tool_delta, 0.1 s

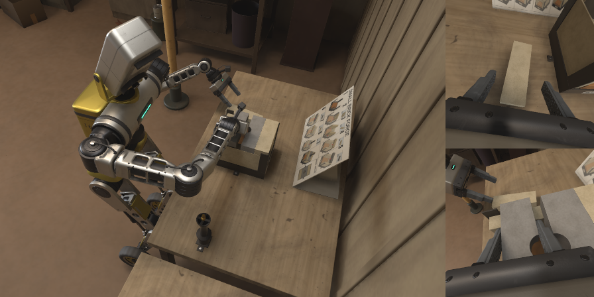R 99 1019 969, 26 63 73, 94 0 -33, 57. L 87 1088 1189, 67 65 -36, -47 0 -88, 83. Base. Camera 1193, 3 78 63, 100 -3 0

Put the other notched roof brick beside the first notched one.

R498500500500502500490 L500500500 B500500500
